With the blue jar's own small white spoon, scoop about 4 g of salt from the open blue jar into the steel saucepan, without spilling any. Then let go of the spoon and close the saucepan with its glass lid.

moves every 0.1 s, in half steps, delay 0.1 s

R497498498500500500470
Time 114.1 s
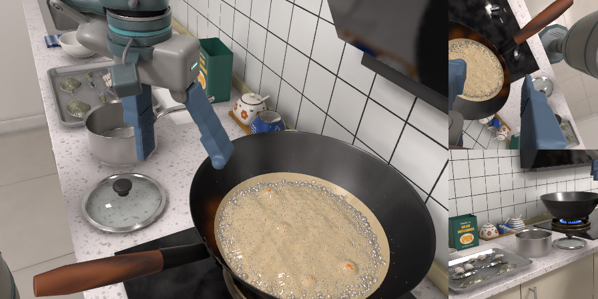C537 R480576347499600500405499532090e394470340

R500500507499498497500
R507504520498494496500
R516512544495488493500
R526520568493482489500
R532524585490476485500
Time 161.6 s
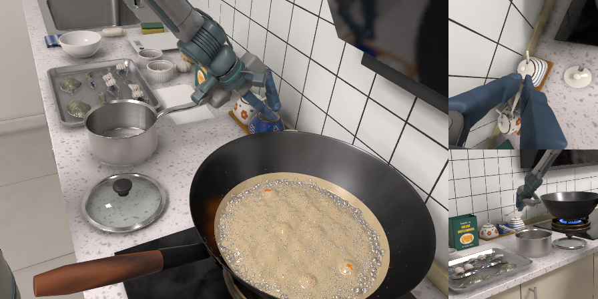C537 R529616440568571517440568457005e434503387

R399498479497496501500
R396500480497498501500
R395500479498498499500
R395498479498496499500
R396498480497496501500
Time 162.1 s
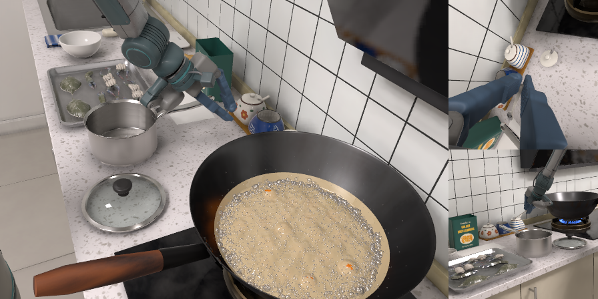C537 R504616436568571518442568454005e421492385

R399498479497498501500
R399500479498498499500
R396498480498496499500
R398498481497496501500
R404498482496496500500
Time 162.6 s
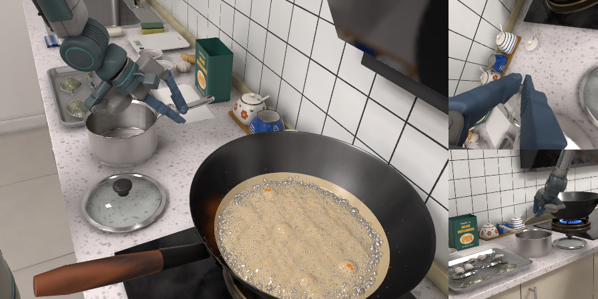C537 R475616430568571519444567451005e408485384

R414498485491496495500
R434496494484494491500
R452492503478492485500
R467492509473490482500
R475492511470490480500
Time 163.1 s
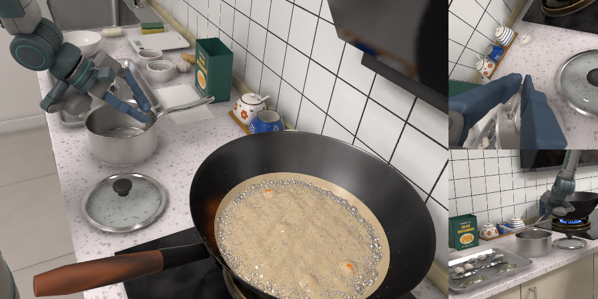C537 R461615430574566513455564438005e398484389

R479490513470490480500
R478490515470490480500
R480490519471490479500
R484492521471490479500
R486492524471488479500
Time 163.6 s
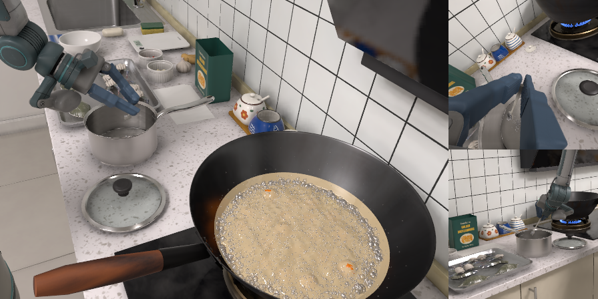C537 R456613435586552503474548416005e392489399

R488490525470488480500
R488490525470488480500
R488492525471490479500
R487492527471490479500
R487490527471488479500
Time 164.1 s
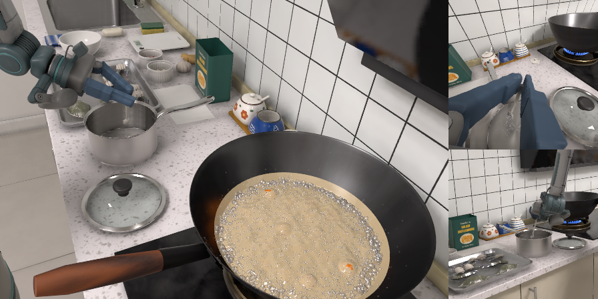C537 R453611442593537500489528405005e387498410

R488490525471488479500
R486492524471488479500
R485494526470490480500
R484496528470490480500
R482496527471488479500
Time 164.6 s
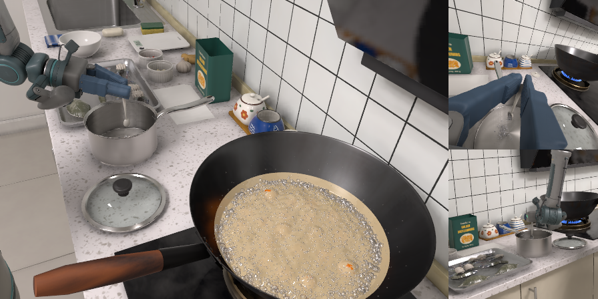C537 R448610450598517503503498400005e383507419

R481498526471488479500
R481500526471488479500
R481500526471488479500
R479500525471488479500
R479502525470488480500
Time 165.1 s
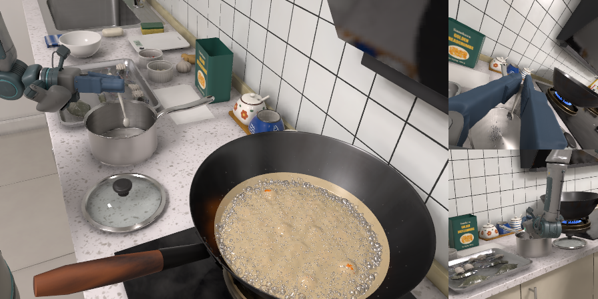C537 R443610458599499511511469405005e378517427

R479504525470488480500
R481506521471490479500
R482510520471488479500
R480512519470488480500
R478512518470490480500
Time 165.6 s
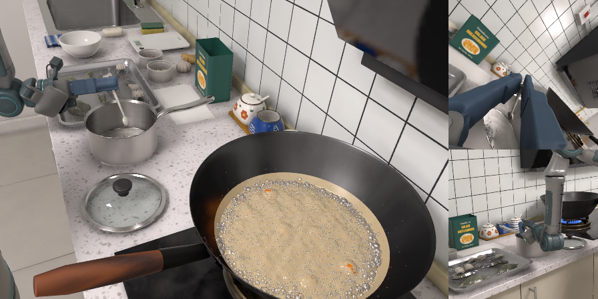C537 R437613464596486524511442419005e375528432

R481512517474490481500
R487508511480492486500
R493504505487494490500
R497500501
hold
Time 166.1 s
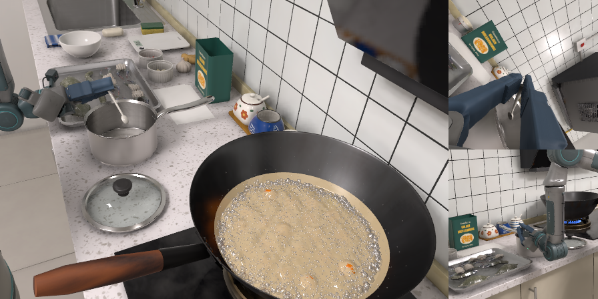C537 R434615467593480531509431428005e374534435

hold
hold
hold
hold
hold
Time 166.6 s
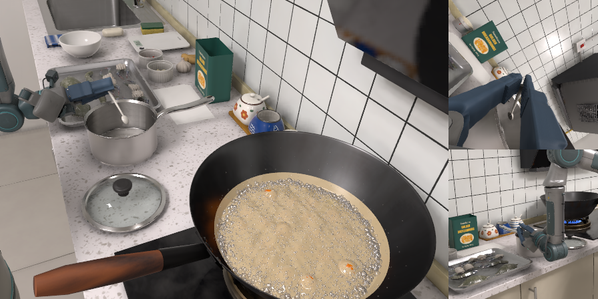C537 R434615467593480531509431428005e374534435

hold
hold
hold
hold
R505490496503502502500
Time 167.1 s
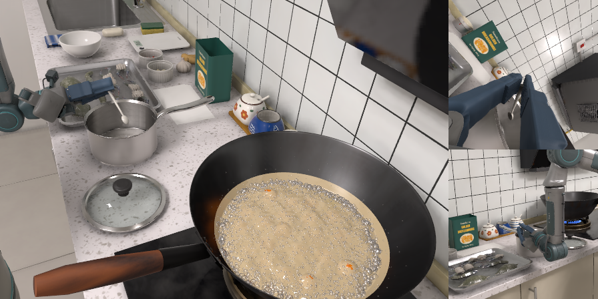C537 R434615466593480531509431428005e374534435

R509482492509504505500
R515470486516510512500
R518460480523514516500
R522454478528514519500
R526454478531514518500
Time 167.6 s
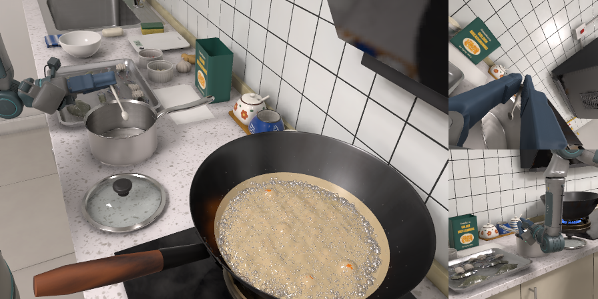C537 R438608463597486520509445417005e375523430

R533458480531516518500
R537464480529516517500
R549472480529516517500
R560480479531516518500
R568484479530516520500
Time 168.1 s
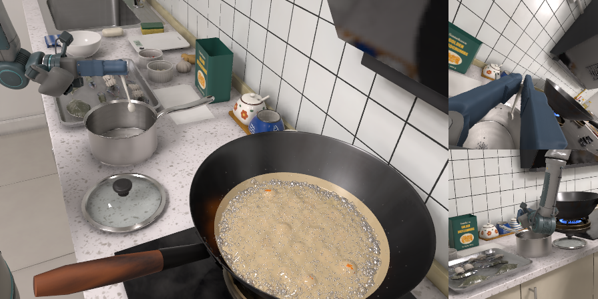C537 R450600459600499503503472404005e382511422

R568486479528514519500
R568486479528514519500
R571488481529514517500
R580494486528514516500
R589500489525512517500
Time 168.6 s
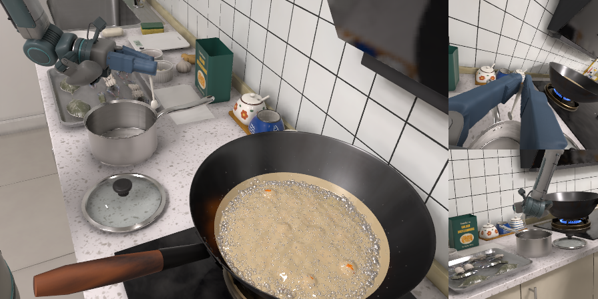C537 R472597454598518491491500400005e394503414

R601504493522510515500
R606504496521510512500
R608506497521510512500
R608508497521508512500
R608508497521508512500
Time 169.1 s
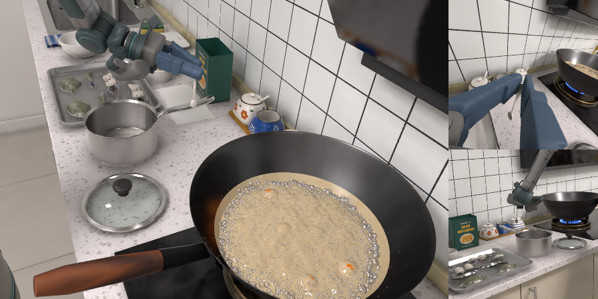C537 R501600454594532486480517404005e410505409

R607506499519508511500
R607506499519508511500
R607508499521508512500
R607508499521510512500
R602510499521510512500
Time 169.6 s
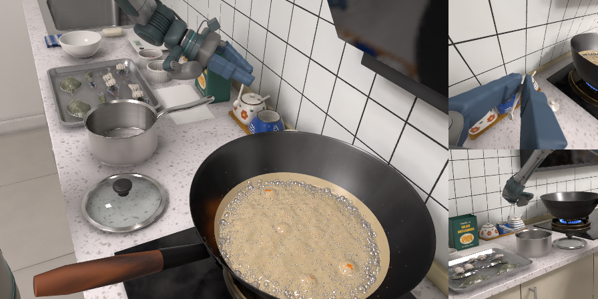C537 R528602454588544484469530410005e426512405

R589526498523508513500
R574542496524508514500
R550558497523510513500
R531570499522508510500
R511574504517504507500
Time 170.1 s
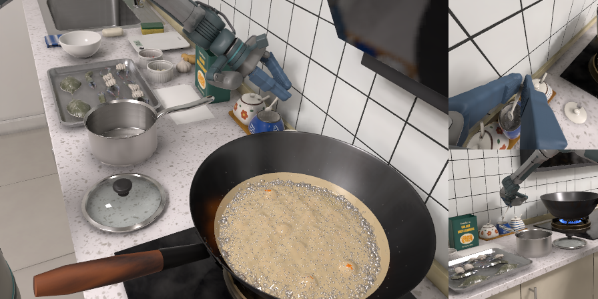C537 R546615453581558486456543421005e438525404

R499568506513502505500
R492556509511500504500
R492544509511500504500
R492532509511500504500
R493524508510500503500
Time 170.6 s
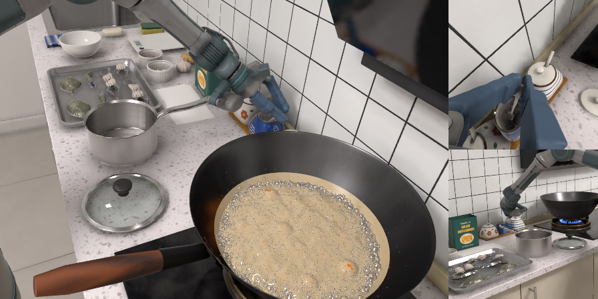C537 R546630456578562492453549427005e441533406

R495514504508498502500
R497508501503498502514
R496502500
R496500500500500500500
hold
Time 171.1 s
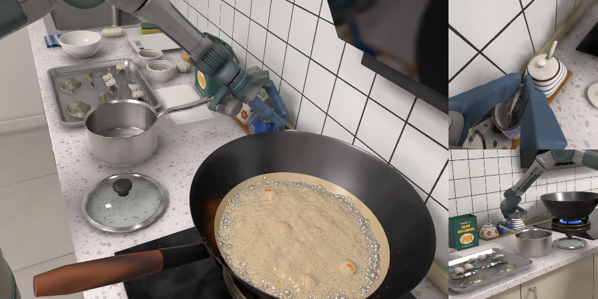C537 R545633457577564495453551428020e442533406

hold
hold
hold
hold
hold
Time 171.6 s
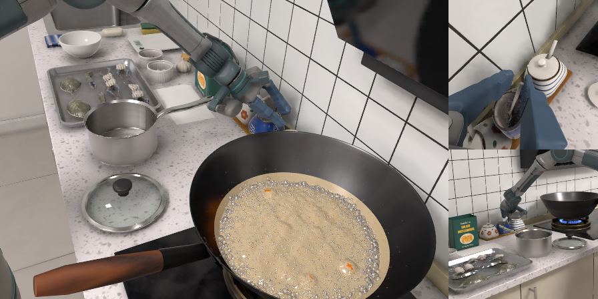C537 R545633457577564495453551428020e442533406

hold
R494494499
hold
hold
hold
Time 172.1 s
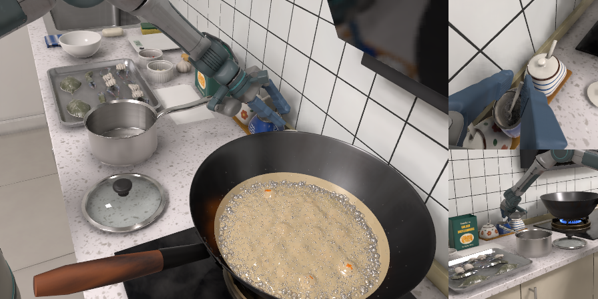C537 R545632457577564495453551428020e441533406

hold
hold
hold
hold
hold
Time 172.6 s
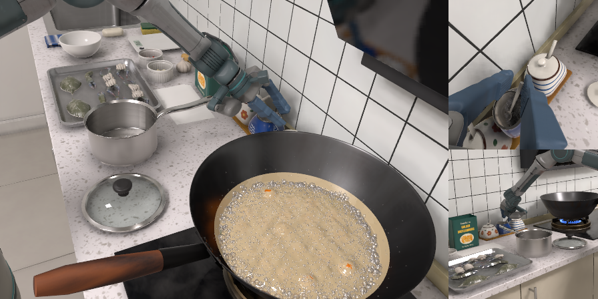C537 R545632457577564495453551428020e441533406

hold
hold
hold
hold
hold
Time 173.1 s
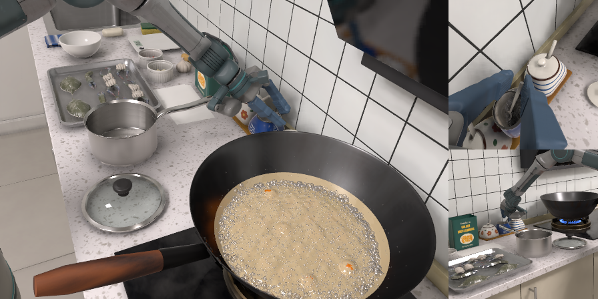C537 R545632457577564495453551428020e441533406

hold
hold
hold
hold
hold
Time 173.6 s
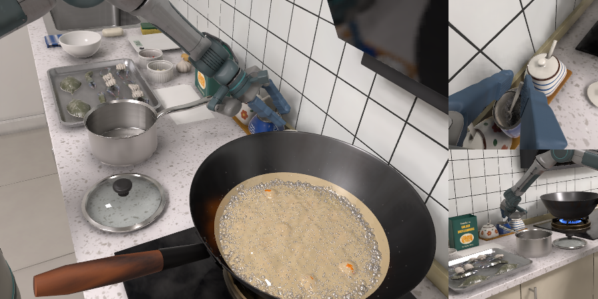C537 R545632457577564495453551428020e441533406

R489492498500500500504
R480486498500500500510
R464470498
R450456494500502500532
R433452484496500502500
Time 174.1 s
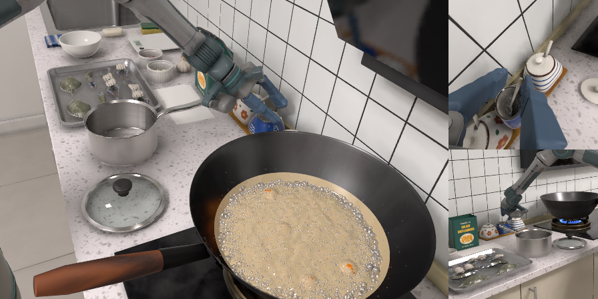C537 R539627457577564495453551428044e437526405

R420458470494498506500
R412474452491498508500
R408490440488498509500
R405498432487498511500
R406500430486498513500
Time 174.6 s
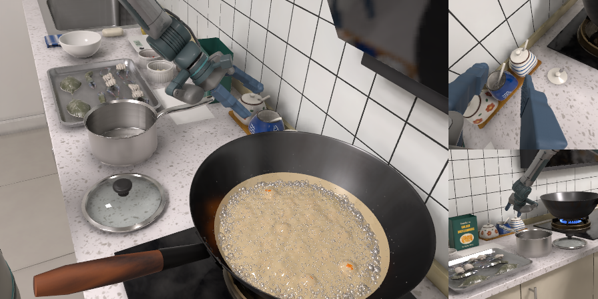C537 R516622444573568491452542423062e427507400

R406500430484498512500
R406500430484498512500
R405500429486498513500
R405502429486498513500
R404504431486498513500
